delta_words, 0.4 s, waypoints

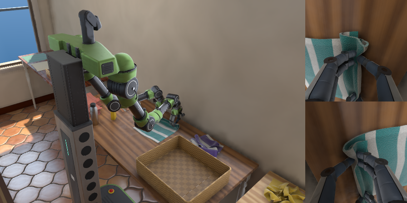R 177 1093 1626, -13 99 -10, -75 -16 -64, 3, tips 0 -12 146, 12 8 147, -12 7 147. L 61 1094 1740, -13 99 -11, 75 17 64, 0, tips 0 10 144, 12 -7 146, -12 -8 147. Base. Camera 1920, 0 48 88, 100 -1 0

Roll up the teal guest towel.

R up 6 near 1 tipaway 4 tipright 6 close 3t500526486i500479489m500479490 L left 1 up 6 near 1 tipaway 5 tipright 6 close 1t500477488i500520490m500520490 B500500500
